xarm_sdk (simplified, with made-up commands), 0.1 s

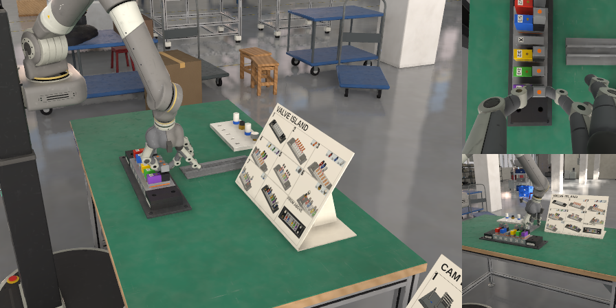R 305 -396 108, 9 36 -93, 99 -15 3, 19, tips 0 -22 175, 30 95 175, 0 20 178, -30 103 173. Base. Camera -183 -1741 809, 43 80 -42, 88 -47 0
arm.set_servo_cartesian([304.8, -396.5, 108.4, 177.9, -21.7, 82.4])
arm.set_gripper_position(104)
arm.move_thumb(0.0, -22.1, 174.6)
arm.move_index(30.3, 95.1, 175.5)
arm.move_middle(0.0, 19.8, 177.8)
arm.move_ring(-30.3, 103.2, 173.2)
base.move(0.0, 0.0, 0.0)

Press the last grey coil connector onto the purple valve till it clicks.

arm.set_servo_cartesian([304.8, -396.7, 108.8, 177.9, -21.7, 82.4])
arm.set_gripper_position(21)
arm.move_thumb(0.0, 4.2, 161.9)
arm.move_index(30.3, 94.8, 175.6)
arm.move_middle(0.0, -23.3, 152.9)
arm.move_ring(-30.3, 108.1, 169.9)
base.move(0.2, 0.0, 0.0)
